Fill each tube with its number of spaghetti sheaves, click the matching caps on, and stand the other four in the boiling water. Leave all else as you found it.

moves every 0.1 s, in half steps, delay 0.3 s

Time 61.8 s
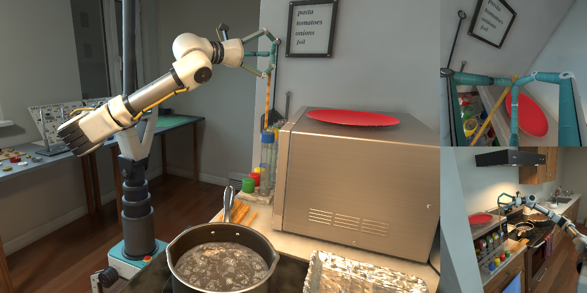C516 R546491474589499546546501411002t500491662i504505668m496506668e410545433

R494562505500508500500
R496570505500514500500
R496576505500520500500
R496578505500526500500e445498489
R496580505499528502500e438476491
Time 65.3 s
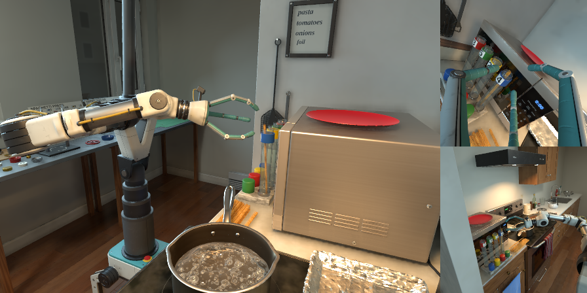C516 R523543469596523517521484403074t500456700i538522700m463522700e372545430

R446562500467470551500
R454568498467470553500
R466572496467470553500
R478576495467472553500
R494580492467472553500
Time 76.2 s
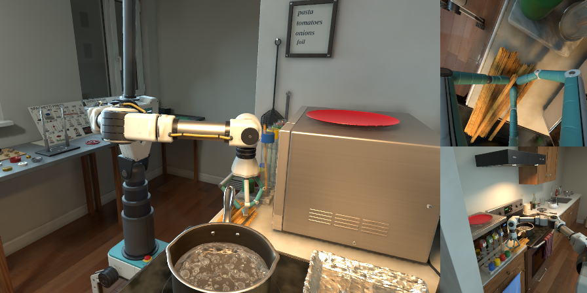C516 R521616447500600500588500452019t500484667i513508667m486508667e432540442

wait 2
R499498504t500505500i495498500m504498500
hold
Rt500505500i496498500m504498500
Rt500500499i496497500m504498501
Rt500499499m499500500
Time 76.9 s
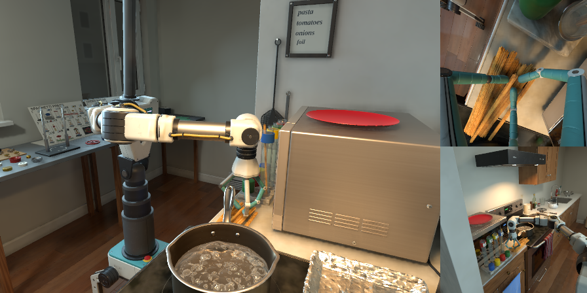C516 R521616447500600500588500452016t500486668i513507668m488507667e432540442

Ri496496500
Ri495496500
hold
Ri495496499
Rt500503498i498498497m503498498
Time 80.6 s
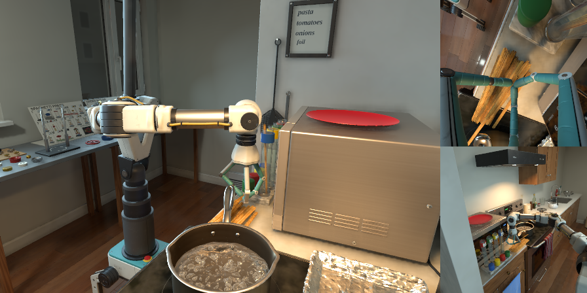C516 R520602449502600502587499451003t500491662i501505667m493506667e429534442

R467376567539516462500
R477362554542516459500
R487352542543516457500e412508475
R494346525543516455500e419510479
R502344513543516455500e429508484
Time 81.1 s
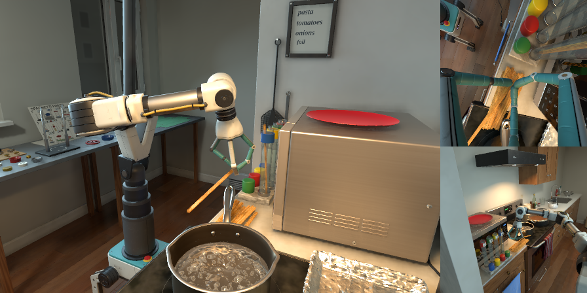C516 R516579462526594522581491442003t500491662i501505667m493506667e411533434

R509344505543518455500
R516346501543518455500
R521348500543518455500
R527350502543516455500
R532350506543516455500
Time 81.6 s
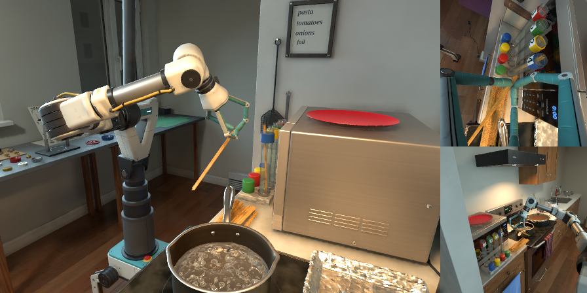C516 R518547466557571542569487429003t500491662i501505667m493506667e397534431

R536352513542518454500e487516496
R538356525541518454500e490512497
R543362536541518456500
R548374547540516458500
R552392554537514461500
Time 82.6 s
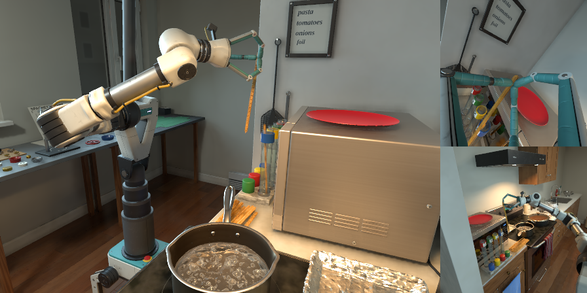C516 R537491476588503547547498412003t500491662i501505667m493506667e399538431

R499496504
hold
hold
hold
hold
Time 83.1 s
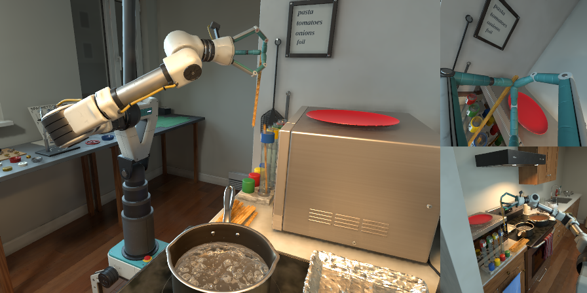C516 R539490477589499545545499411003t500491662i501505667m493506667e401538431

R498498506
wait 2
R508498502500498494500
R515498498500498487500
R527500494500498485500
R533500489500500487500
R533500489
R531502489
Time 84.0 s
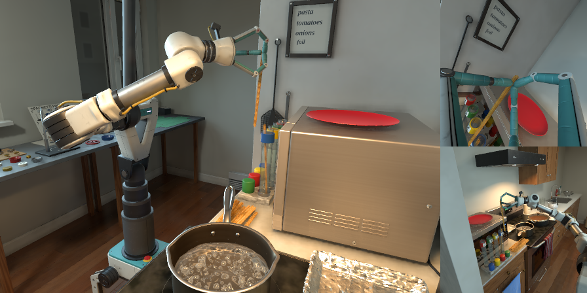C516 R540490477589496546546497411003t500491662i501505667m493506667e403542431

R521510494
R509522497
R499538504e485528495
R494550506500502500500e477530493
R494564506500508500500
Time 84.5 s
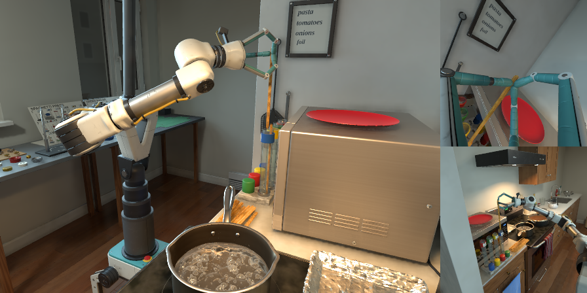C516 R547491474588492546546495411003t500491662i501505667m493506667e408545432

R494572506500514500500
R496578505500520500500
R496578505500524500500
R498580506499526502500
R498578506499528502500
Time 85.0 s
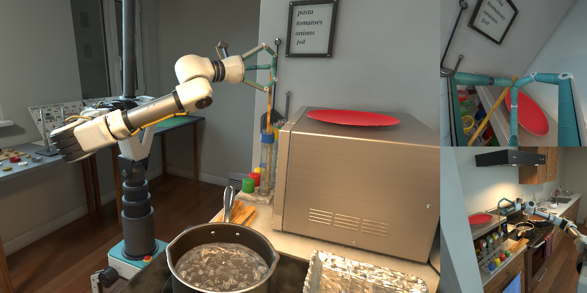C516 R546503474590492542542496409003t500491662i501505667m493506667e402550430

R498568508500524500500
R495558509500520500500
R495550509500518500500e472416510
R498554508499520502500e485418514
R498568506499524502500e498436514
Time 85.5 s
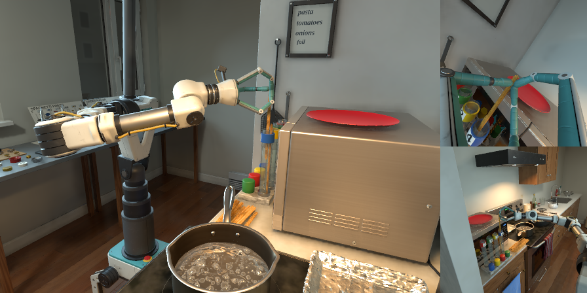C516 R546519473596492525525496403003t500491662i501505667m493506667e393540430

R498578499499524502500e506468508
R499580497500522500500e513504500
R498566499499514497500e514534494
R498548499500508492500e510552488
R500528500500504492500e505548489
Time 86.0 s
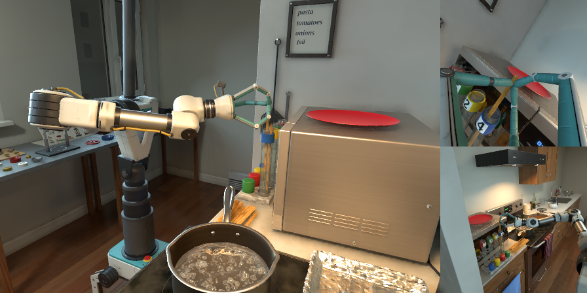C516 R546532473599492511511496401003t500491662i501505667m493506667e392528432

R497512501500502492500
hold
hold
hold
hold
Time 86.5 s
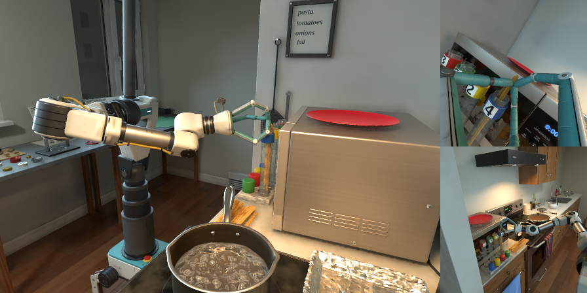C516 R546540472599488506505496400003t500491662i501505667m493506667e394535431

hold
Re497526495
Re492544493
Re492558491
Re496564492
Re495560494
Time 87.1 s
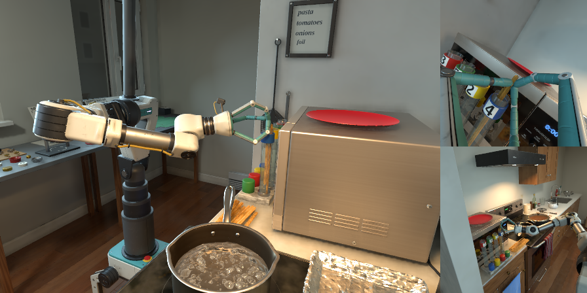C516 R546540472599487506505496400003t500491662i501505667m493506667e394538430

Re494564494
Re497560497
R498496506e499560497
Re498558499
Re499558502
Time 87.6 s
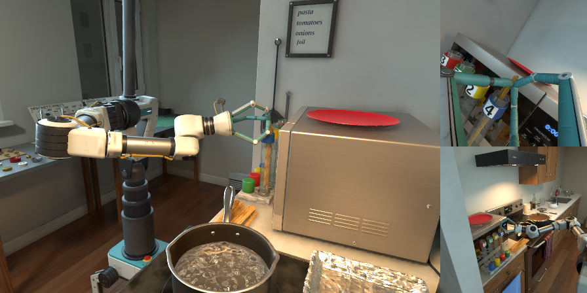C516 R546540472599488506505496400003t500491662i501505667m493506667e394549429

Rt500508498i489489490m512492492e497552501
R496496505t500500511i498494505m504496506
R492494504t500486526i517506523m491504520
R482490503t500468532i535516528m476513526e478494497
R468488501500498500500t500471522i533517521m475514520
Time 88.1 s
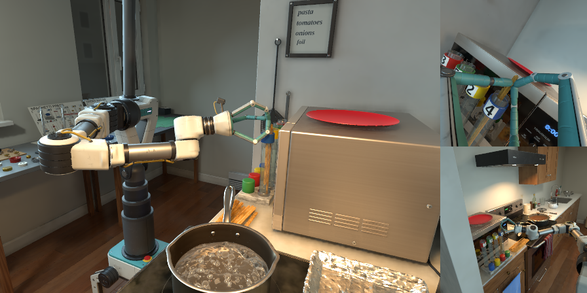C516 R546540472599487506505496400003t500491666i502505671m493505670e394559429

R452488500500494500500t500483509i518510508m481511511
R442488499500486500500t500496502
R450490499500480500500m496502502
R463490499500476500500
R477492499497474501500
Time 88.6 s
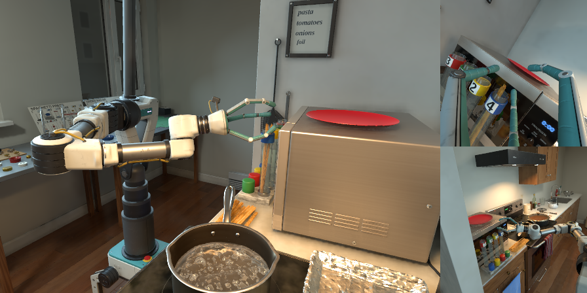C516 R540538471599487509508496400074t500456700i538522700m463521699e387557429

R482494498497472501500
R475498492496468507500
R464500489492462512500
R450502484483462522500
R438508489473466532500
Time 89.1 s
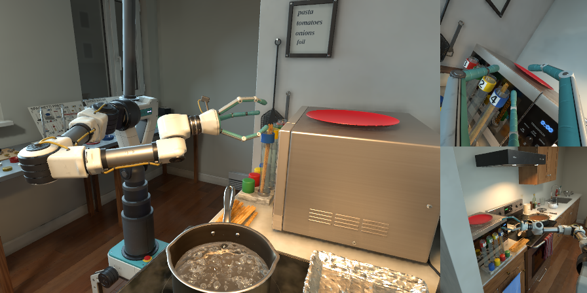C516 R533538472596488527527495404075t500456700i538522700m462522700e381569430

R437518489465472539500
R439534487459476546500
R446546485458478548500
R454556486455480549500
R460560487455480549500
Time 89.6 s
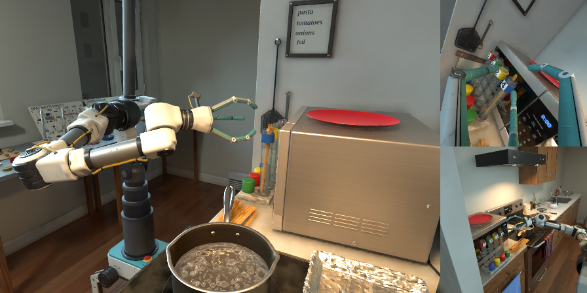C516 R522543469587515547549487414075t500456700i538522700m462522700e377566430

R468562490455480551500
R476568490455482551500
R482570490455482551500
R490572491455482549500
R497572491455480549500
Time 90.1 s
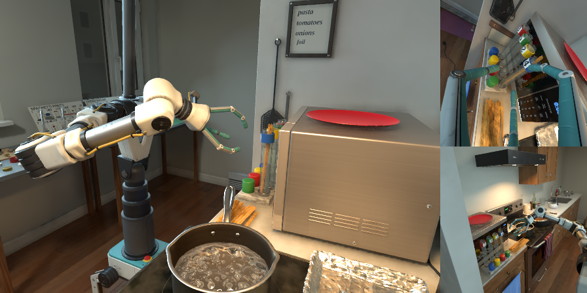C516 R513559466568556547566482427075t500456700i538522700m462522700e385558429

R505576491455480549500
R511576491455480549500e601460519
R516576490455482549500e607456525
R519576491455482549500e608458531
R519576491456482547500
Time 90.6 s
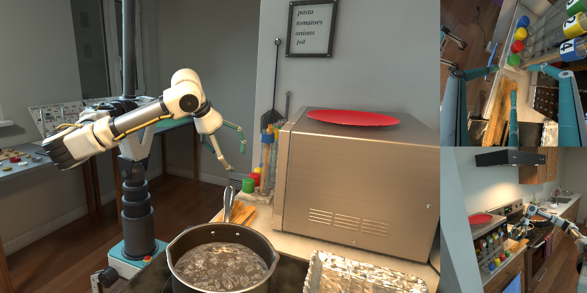C516 R511577462538587532580486442075t500456700i538522700m462522700e404552431

R521574492457482545500
R516566495462484541500
R513556500466486534500e578482539
R508544500475490526500e553478531
R504532501482492517500e539482523
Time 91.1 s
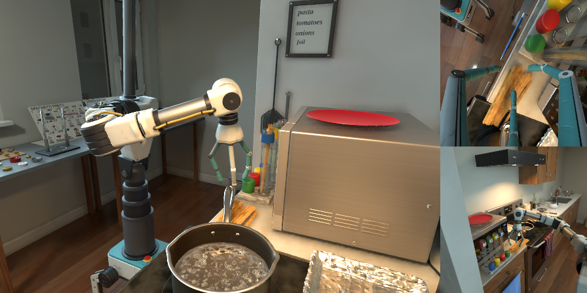C516 R513593458504600506590499456075t500456700i538522700m462522700e426545438

R501518503488496511500e522486515
hold
hold
hold
hold
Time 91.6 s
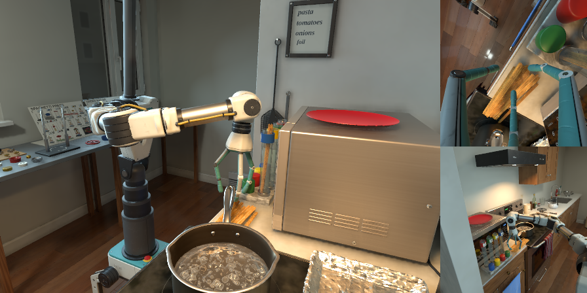C516 R513600457491599493592506460075t500456700i538522700m462522700e434541443

hold
hold
R504502489501500498500t500502498i499499499m501499498
R508508475502502494500t500507483i494496484m506496483
R510514461500502492500t500512469i490494471m511494469
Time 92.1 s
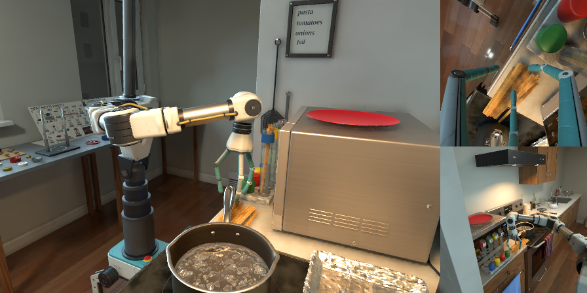C516 R513600457491599493592506460075t500456700i538522700m462522700e434541443

R511516459500502492500t500511474i491495473m509495474
R511514464500502492500t500511487i492495485m508496487
R515514471t500511497i491495496m508495497
R517512480500502494500t500511499i491495499m510494499
R519512487500502494500t500512500i489494500m511494500
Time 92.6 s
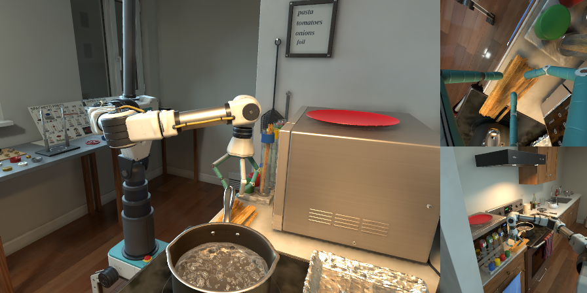C516 R516603450495600494591502459042t500473668i524514668m476514668e432543442

R517512493t500501500i498499499m501499499
R518512495502502494500t500503499i495497498m504498498
R521512494t500504500i497498500m504498500
R521510494500502494500t500502500i498499500m502499500
R523510495500500494500t500503498i496498498m504498498
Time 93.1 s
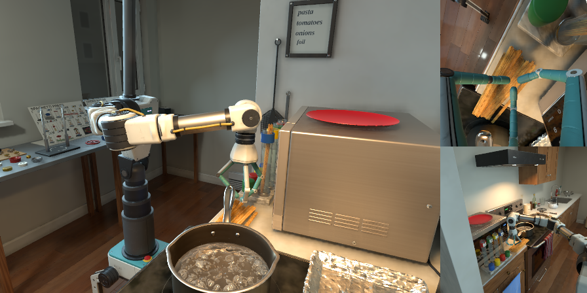C516 R519606447498600495591499458018t500485667i513508667m487508667e432545442

R523510495500502492500t500500501i500500501m500500501
R523510494t500502500i498499500m502498500
R521512492500502494500t500500502i500500502m500500502
R522514490500502494500t500501499i498499499m502499499
R521514488500502492500t500500501i500500501m499500501
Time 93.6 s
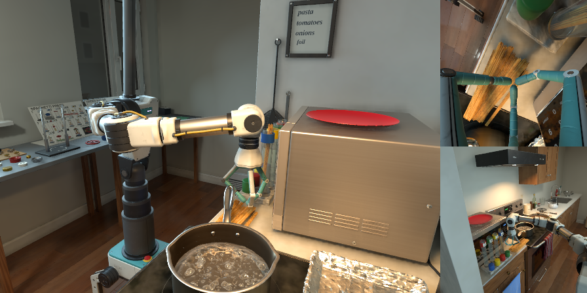C516 R525609445502600496590496457008t500489667i509505667m491505667e434546443

R519514487
R519514487500502494500
R518516491
R514518494
R509520497501500498500
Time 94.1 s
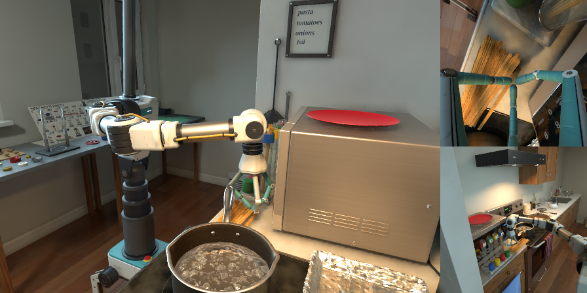C516 R529612442506600496589492456008t500490668i509505668m491505668e435548443

R502518501
R494512505
R487504508
R482500511
R479498512
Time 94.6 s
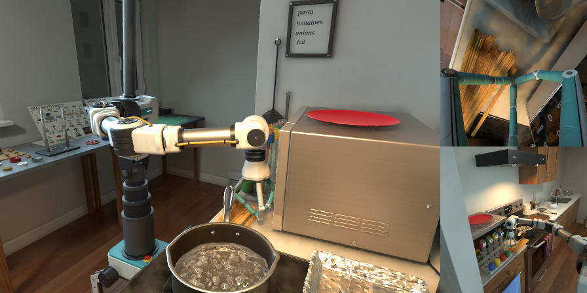C516 R531616441508600497589492455008t500490668i509505668m491505668e436550444

R479498512
R479498512
R482498511
R482496509
hold
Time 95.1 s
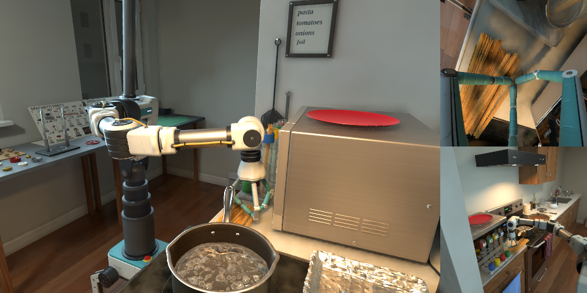C516 R528617443508600496589491456008t500490668i509505668m491505668e433551442

R494496506
hold
hold
R501494503t500498500i502501500m498502500
R504490501t500494500i505503500m495504500
R506484500i505503500
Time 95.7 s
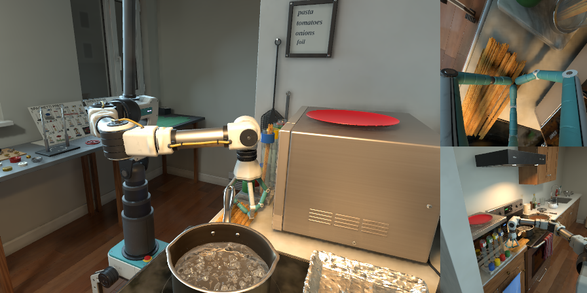C516 R526617444508600496589491455008t500490668i509505668m491505668e431551441

R506478500
R496470507m499500500
R484460518
R473454525
R470450530
